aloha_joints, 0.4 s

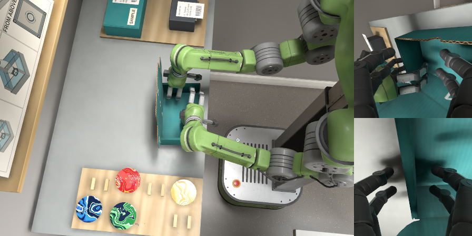R joints -11 -20 76 53 42 -124 -38, 517 -119 36, 16 1 -99, -3 100 1, 59, tips 18 -38 146, 18 37 146, -18 36 146, -18 -37 146. L joints -8 -32 69 74 87 -115 -43, 434 -38 99, 7 -76 -64, 21 64 -74, 70, tips 18 50 147, 18 -36 147, -18 -47 147, -18 49 147. Torso joints 737. Base. Camera 442 458 1287, 3 -34 -94, -100 -9 0
[-0.133, -0.556, 1.202, 1.284, 1.514, -2.013, -0.758, 0.56, 0.018, 0.050, 0.147, 0.018, -0.036, 0.147, -0.018, -0.047, 0.147, -0.018, 0.049, 0.147, -0.188, -0.351, 1.325, 0.923, 0.730, -2.156, -0.668, 0.47, 0.018, -0.038, 0.146, 0.018, 0.037, 0.146, -0.018, 0.036, 0.146, -0.018, -0.037, 0.146, 0.737, 0.000, 0.000, 0.000]

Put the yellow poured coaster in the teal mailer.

[-0.166, -0.607, 1.538, 1.175, 1.408, -2.549, -0.339, 0.93, 0.018, 0.067, 0.146, 0.018, -0.067, 0.147, -0.018, -0.067, 0.147, -0.018, 0.067, 0.147, -0.187, -0.376, 1.450, 0.900, 0.807, -2.280, -0.593, 0.47, 0.018, -0.038, 0.146, 0.018, 0.038, 0.146, -0.018, 0.037, 0.146, -0.018, -0.039, 0.146, 0.737, 0.000, 0.000, 0.000]
